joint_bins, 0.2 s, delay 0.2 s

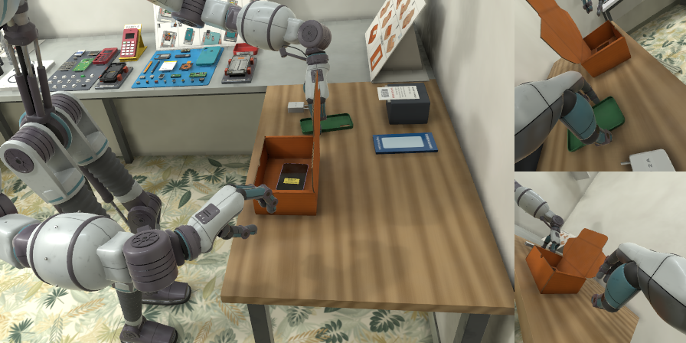R joints 1 19 18 103 98 -60 -76, 553 -304 874, 50 50 -70, 49 50 71, 39, tips 21 28 153, 30 87 155, 6 88 155. L joints 43 39 -42 81 81 -66 -64, 653 215 770, 1 0 -100, -16 99 0, 48, tips 21 -10 153, 21 -103 155, 9 -55 83. Torso joints 551. Base. Camera 718 -963 1531, -18 76 -62, 98 13 -11

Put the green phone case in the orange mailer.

128 128 128 128 128 128 128 85 128 128 128 128 128 128 128 128 128 120 138 125 145 130 132 131 71 128 128 128 128 128 128 128 128 128 128 128 128 128
